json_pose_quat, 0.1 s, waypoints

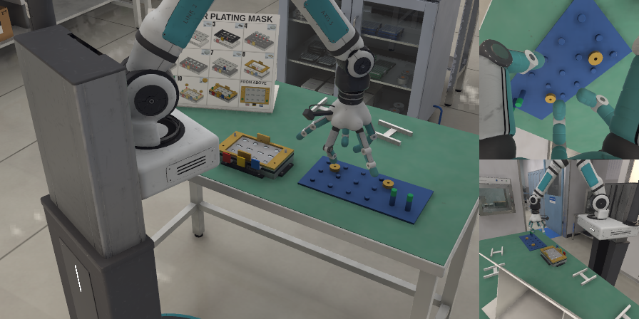R 492 -176 111, 0 1 -100, 99 11 0, 51, tips 0 -41 143, 112 -37 129, 18 25 134, -17 24 133, -112 -36 130. Base. Camera -474 -977 919, 52 65 -56, 78 -63 -1
{"arm": {"position": [0.492, -0.176, 0.111], "rotation": [0.003, -0.669, -0.744, -0.003], "gripper": 0.051, "thumb": [0.000, -0.041, 0.143], "index": [0.112, -0.037, 0.129], "middle": [0.018, 0.025, 0.134], "ring": [-0.017, 0.024, 0.133], "little": [-0.112, -0.036, 0.130]}, "base": [0.000, 0.000, 0.000]}

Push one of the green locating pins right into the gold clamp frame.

{"arm": {"position": [0.509, -0.229, 0.102], "rotation": [0.003, -0.664, -0.748, -0.001], "gripper": 0.033, "thumb": [0.000, -0.027, 0.133], "middle": [0.014, 0.019, 0.132], "ring": [-0.012, 0.017, 0.133], "little": [-0.113, -0.037, 0.130]}}
